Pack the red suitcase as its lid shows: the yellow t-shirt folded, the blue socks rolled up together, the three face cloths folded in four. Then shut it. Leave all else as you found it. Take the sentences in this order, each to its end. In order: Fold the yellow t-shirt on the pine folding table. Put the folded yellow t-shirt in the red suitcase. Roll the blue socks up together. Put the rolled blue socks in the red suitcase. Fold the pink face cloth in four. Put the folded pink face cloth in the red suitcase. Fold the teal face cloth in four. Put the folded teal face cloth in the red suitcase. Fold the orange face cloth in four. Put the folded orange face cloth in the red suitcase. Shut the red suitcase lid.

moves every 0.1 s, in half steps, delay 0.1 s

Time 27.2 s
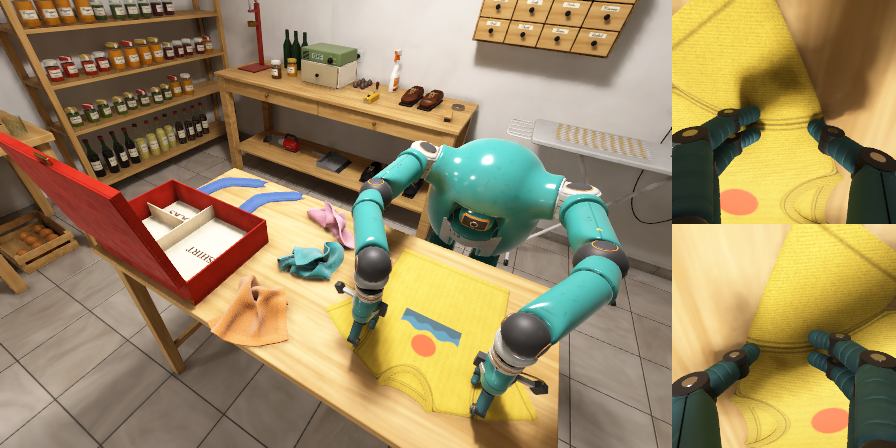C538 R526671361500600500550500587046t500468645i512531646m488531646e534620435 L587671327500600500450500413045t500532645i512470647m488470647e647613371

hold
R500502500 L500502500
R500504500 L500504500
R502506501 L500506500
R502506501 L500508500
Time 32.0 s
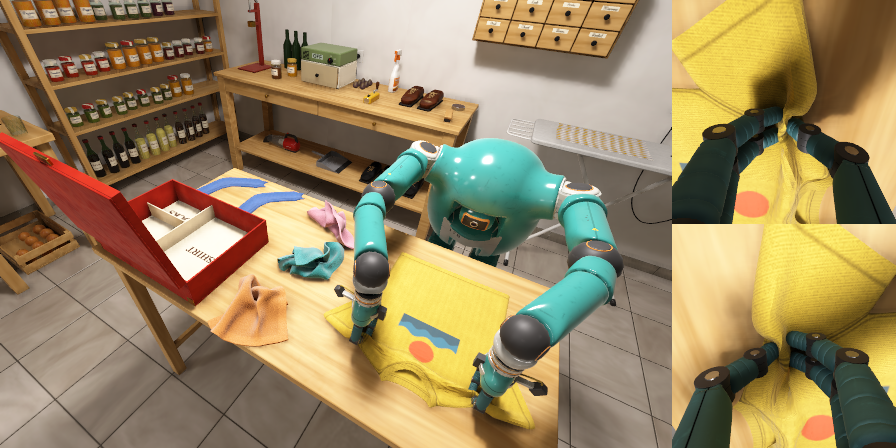C538 R526673361502600502550498587003t500488645i512509646m488509647e536621434 L587671327501600502450502413001t500510646i512492647m488492647e645614372

Rt500504500i500495500m500495500 L499510497t500499499i500507499m500507499
Rt500505500i500495500m500494500 Lt500499499i500507499m500505499
Rt500503500i500495500m500494500 L499510497t500487494i500510495m500510495
R498510499t500500499i500494499m500496499 Lt500476488i500516491m500517491
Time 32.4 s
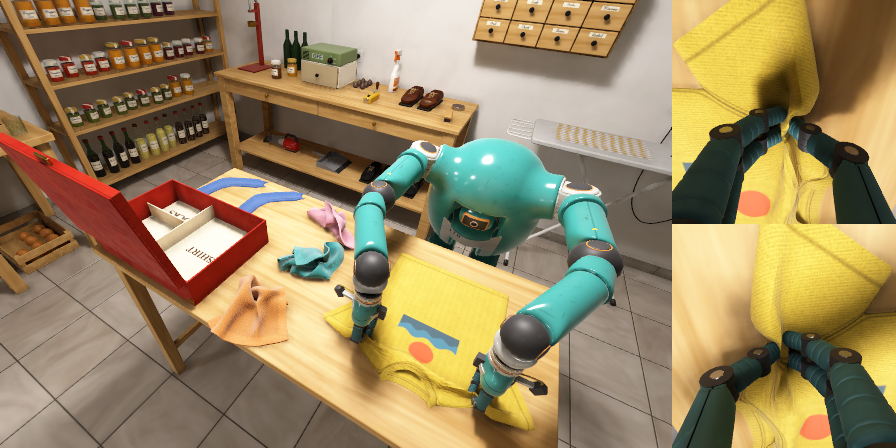C538 R526673361502600501550498587000t500490646i512506647m488506648e536621434 L587671327501600502450502413000t500511647i512495648m488494648e645614372

Rt500508497i500494498m500493497 Lt500469482i500522487m500522487
R496510498t500519491i500487493m500485492
Rt500528485i500481489m500479489 Lm500521488
Rt500528483i500479488m500478487
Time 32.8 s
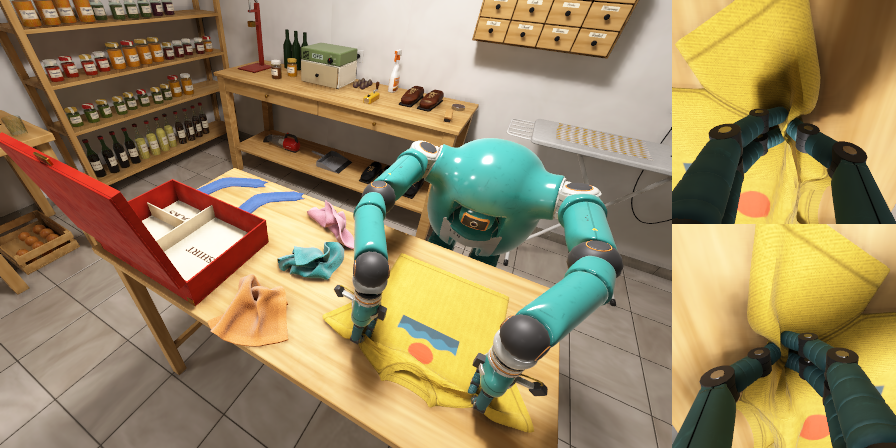C538 R526673361502600502550498587000t500491646i512504647m488504647e536621434 L587671327501600501450502413000t500509646i512496647m488495647e645614372

hold
hold
Rm500478488
hold
R499510502
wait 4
L500510500
hold
hold
hold
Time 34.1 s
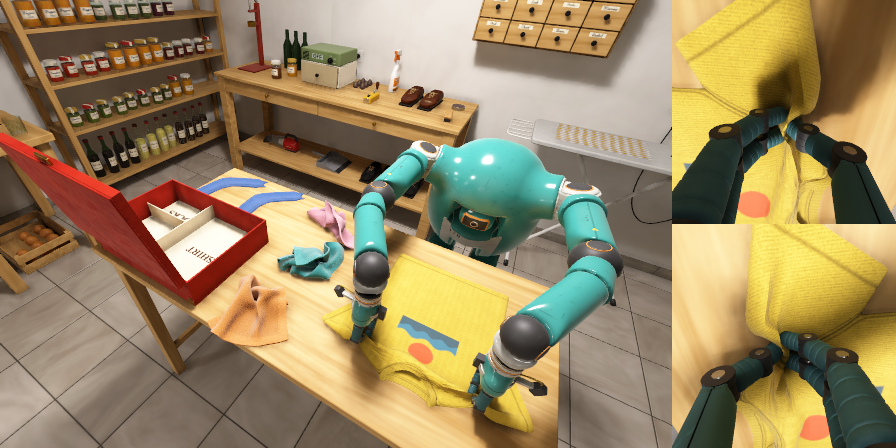C538 R526673361502600501550498587000t500492645i512503646m488504647e536621434 L587671327501600501450502413000t500509646i512496647m488495647e645614372

L501508498
hold
hold
hold
R497508501 L500510500
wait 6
R499496502501500503500 L502496501500500500500
R501480503498500504500 L504480502497500501500
R503462504496500505500 L502462501495500502500
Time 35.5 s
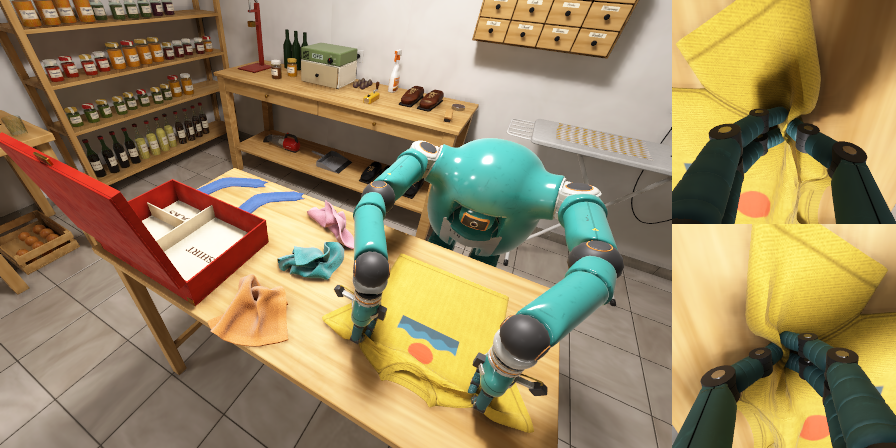C538 R526673361501600502550498587000t500492645i512503646m488504647e536621434 L587671327501600501450502413000t500509646i512496647m488495647e646613372

R504448506494500504500 L501448503494500504500
R503444504493498506500 L501444503493500506500
R502446501491500505500 L502446501490500507500
R500448500489500506500 L501446498489500506500
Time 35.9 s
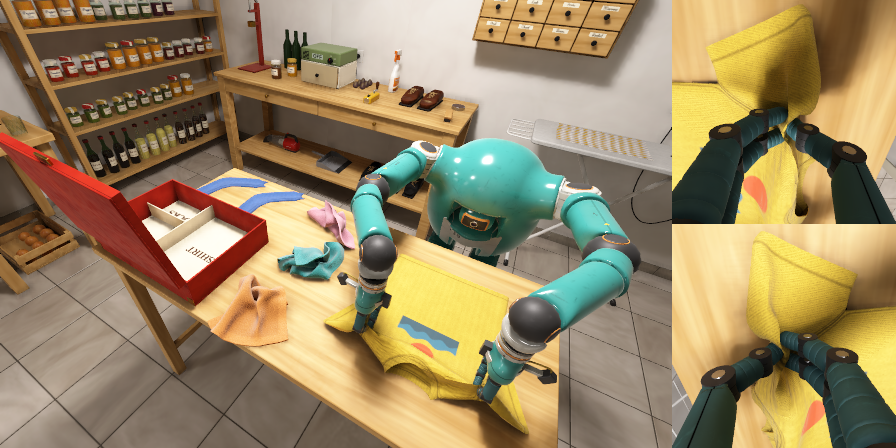C538 R527663362497600497549504587000t500492645i512503646m488504647e532616437 L587661327498600497450496413000t500509646i512496647m488495647e650607371

R500446500488500508500 L501446498489500506500
R500446500488500508500 L500446500488500508500
R500446500488500508500 L500446500488500508500
R499446497489500506500 L499446497488500508500
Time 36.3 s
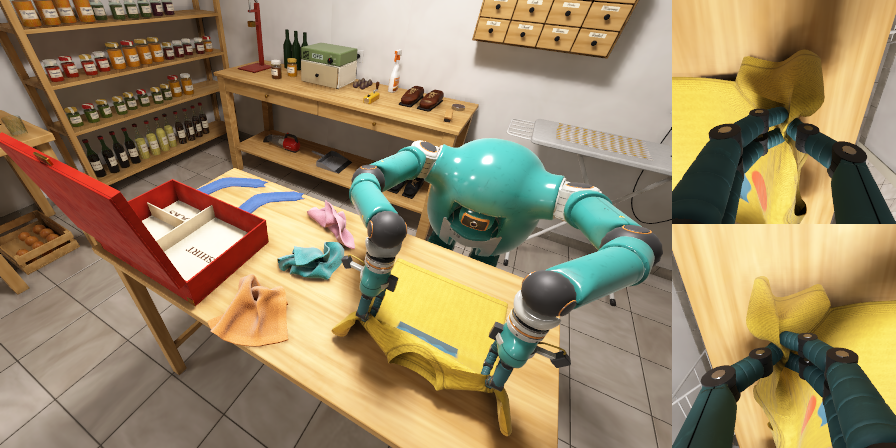C538 R527651362492599488549514586000t500492645i512503646m488504647e528612441 L587650327493599488451486414000t500509646i512496647m488495646e656600371

R497446496489500506500 L496446498488500508500
R497448496488500508500e494470513 L499446497488500508500
R499448497488500508500 L499446497488500508500
R499446497488500508500 L499448497488500508500
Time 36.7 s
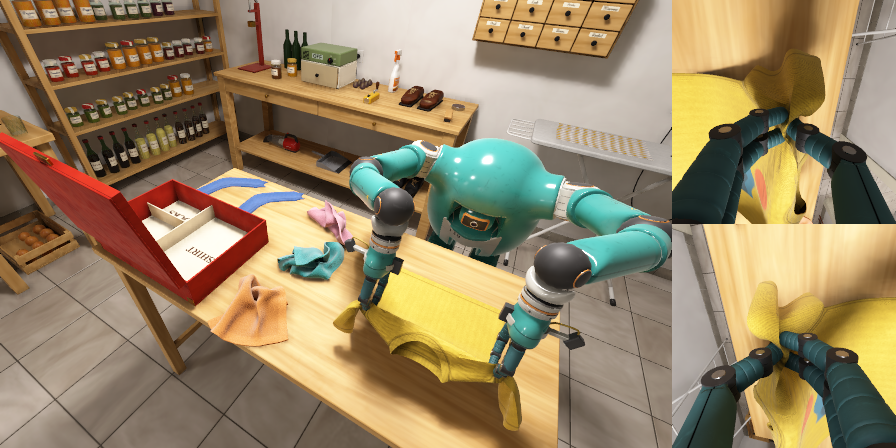C538 R526640361487597479548524584000t500492645i512503646m488504647e527606443 L587638326488597478452475416000t500509646i512496647m488495646e660594371

R499450497488500508500 L497450496488500508500
R499446497486500507500 L498446495488500508500
R497446496486500507500 L498446495486500507500
R496446494488500508500 L498446495486500507500
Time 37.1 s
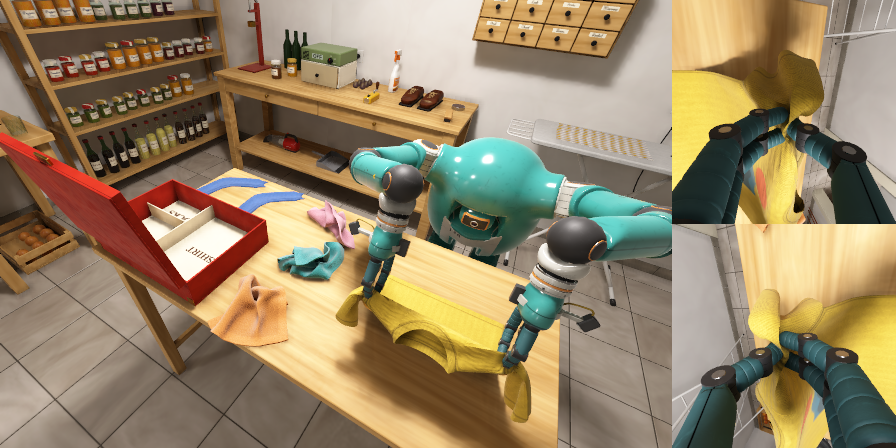C538 R526628360482594470546535582000t500492645i512503646m488504647e526601446 L586626325482594470454465419000t500509646i512496647m488495646e663589373

R496446494488500508500 L495446496488500508500
R496448494488500508500 L496448494488500508500
R496448494488500508500 L496446494488500508500
R497448492488500508500 L495446491488500508500i500521488
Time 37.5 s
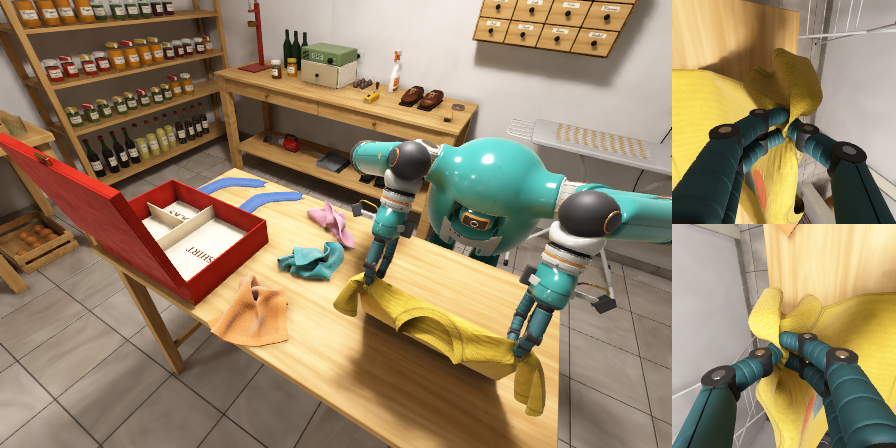C538 R525616358477589461544545578000t500492645i512503646m488504647e526596447 L586614324477589461456455423000t500509646i512496647m488495646e665584374

R497446492486500507500 L496448489486500507500
R495448491486500507500 L495450491486500507500
R493448490487500509500e510474507 L493448490488500508500
R494450489487500509500 L493448490488500508500
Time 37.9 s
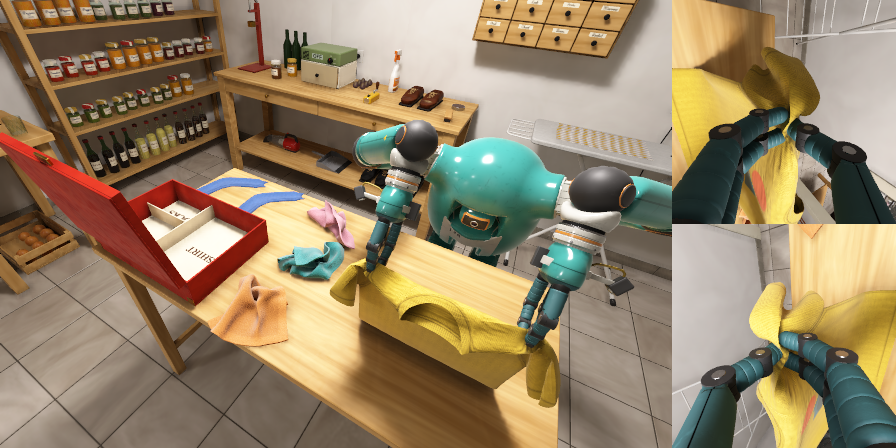C538 R524605356473584453541555573000t500492645i512503646m488504647e528592448 L585603322473584452458445428000t500509646i512496647m488496646e665580376

R494450489488500508500 L494450489486500507500
R494450489486500507500 L492448488485500508500
R492450485486500507500 L491452487487500509500e494480513
R491452482488500508500 L491452482488500508500
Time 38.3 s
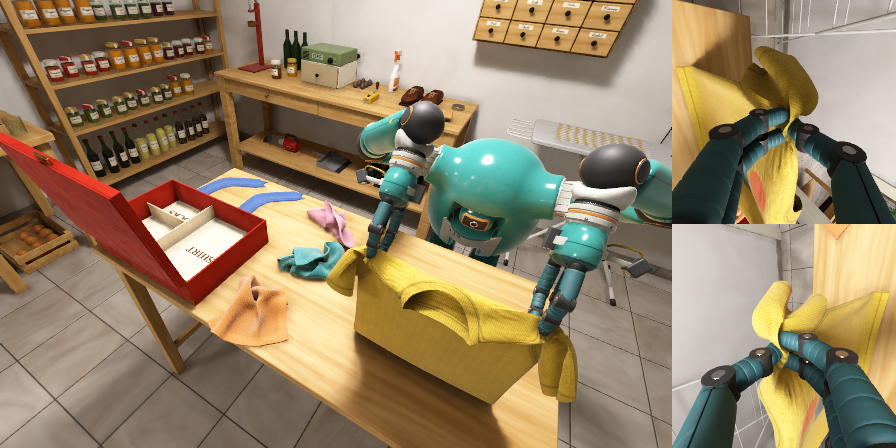C538 R523594354468577445538564567000t500492645i512503646m488504647e530587448 L583592320468577444462436433000t500509646i512496647m488496646e664578379

R489454482488500508500 L490452480486500507500
R488454479485500508500 L489454477486500507500
R487456476486500507500 L486456478488500508500
R489464482489500506500 L489464482490500507500
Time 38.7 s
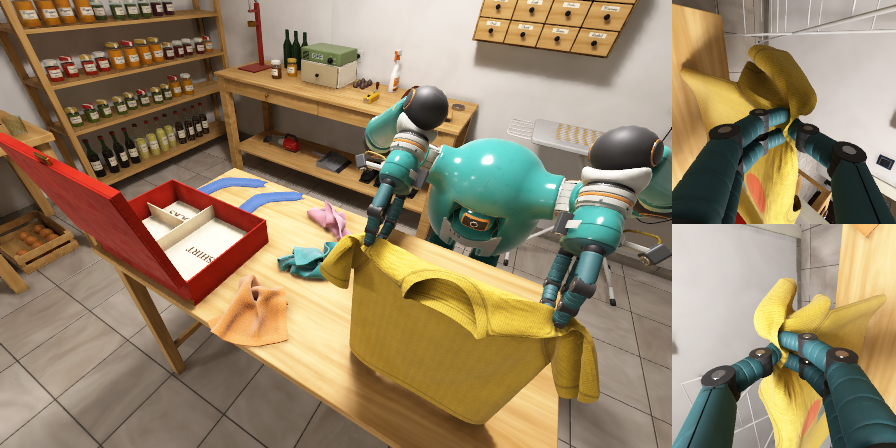C538 R520583349464570438534572561000t500492645i512503646m488504647e534584447 L581581315464569437465428440000t500509646i512496647m488496646e661575382

R492474485493500506500 L492474485491500505500
R495486491 L495486491
hold
hold
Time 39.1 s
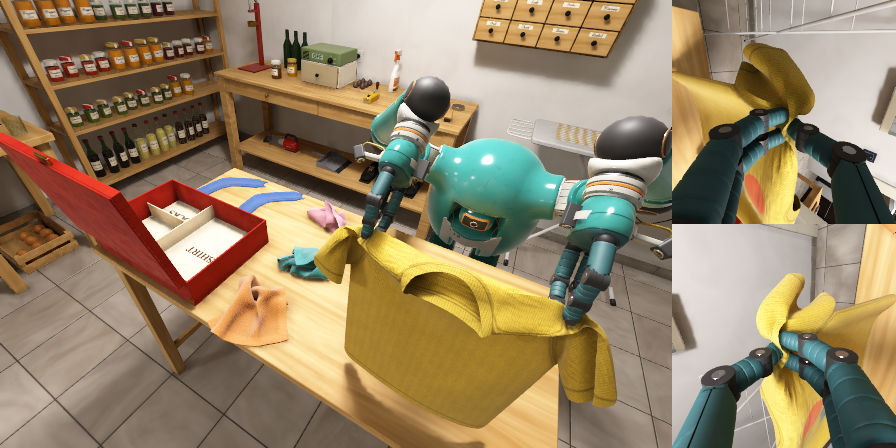C538 R518577346462565434531576557000t500492645i512503646m488504647e538582445 L579575312462565434468424444000t500509646i512496647m488496646e657574384

hold
hold
hold
hold
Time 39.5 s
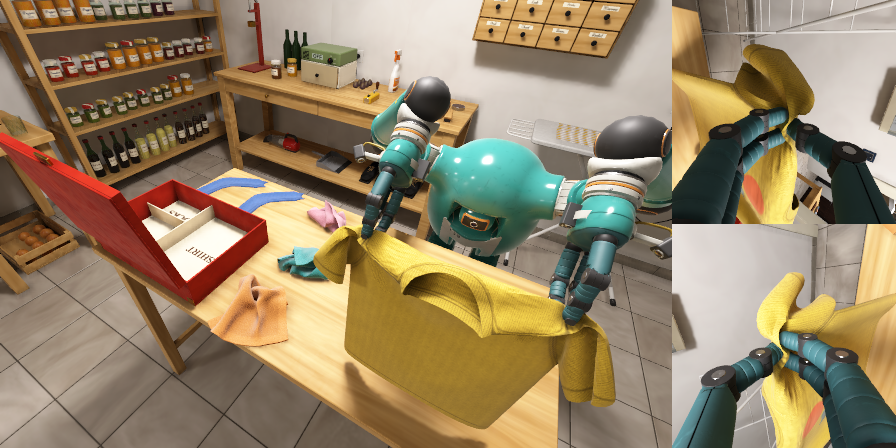C538 R518577346462565434531576557000t500492645i512503646m488504647e538582445 L579575312462565434468424444000t500509646i512496647m488496646e657574384

hold
hold
hold
hold
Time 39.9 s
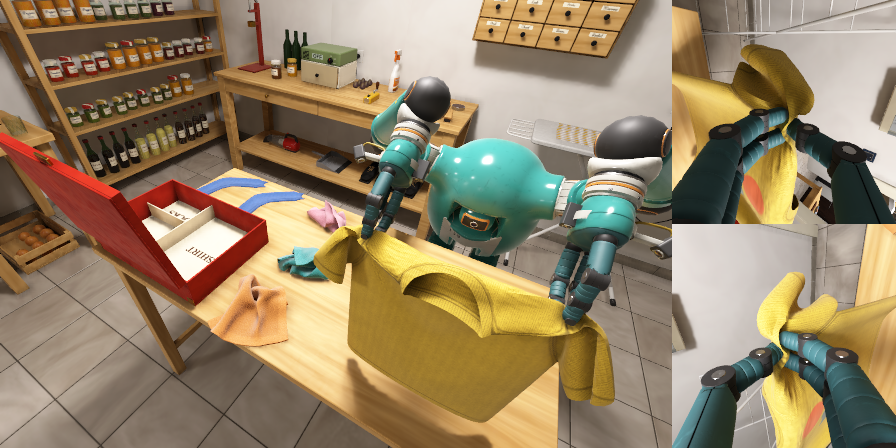C538 R518577346462565434531576557000t500492645i512503646m488504647e538582445 L579575312462565434468424444000t500509646i512496647m488496646e657574384

hold
hold
hold
hold
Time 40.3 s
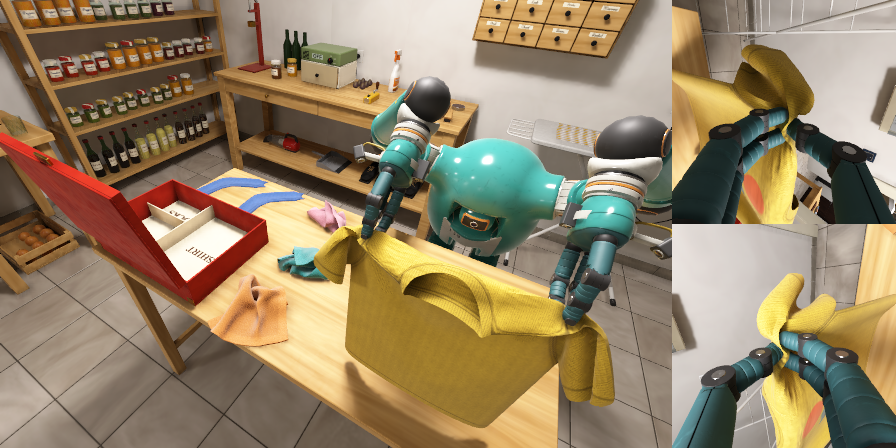C538 R518577346462565434531576557000t500492645i512503646m488504647e538582445 L579575312462565434468424444000t500509646i512496647m488496646e657574384

hold
hold
hold
hold
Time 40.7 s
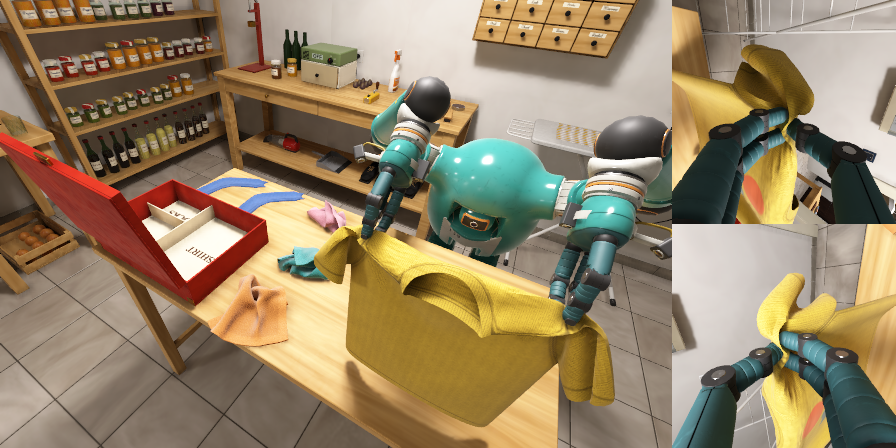C538 R518577346462565434531576557000t500492645i512503646m488504647e538582445 L579575312462565434468424444000t500509646i512496647m488496646e657574384

hold
R499512502 L500512500
R499526502501502498500 L500526500503500499500
R498540504502502496500 L503540499
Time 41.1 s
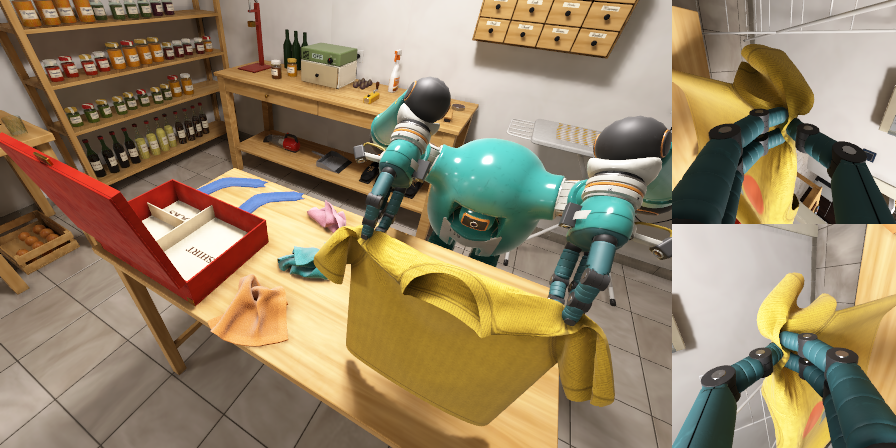C538 R518579346462565434531576557000t500492645i512503646m488504647e536583446 L579577312462565434468424444000t500509646i512496647m488496646e658575382

R499546506502500496500 L504546502503498499500
R502546510504500495500 L506546505505498498500
R505542513506500496500 L507542510506500496500
R509540519506500496500e475512517 L510542516508500497500
